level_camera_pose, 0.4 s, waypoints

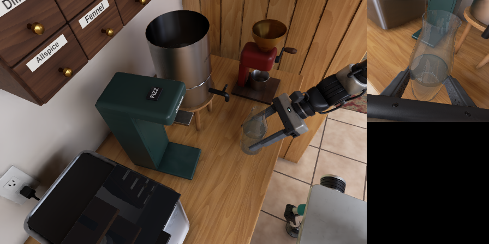R 139 689 417, -78 62 -11, -14 0 99, 75. Camera 759, -10 81 58, 99 12 0
R535672354422562489486500599075

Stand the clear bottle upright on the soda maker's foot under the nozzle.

R527666353422561489486500599065
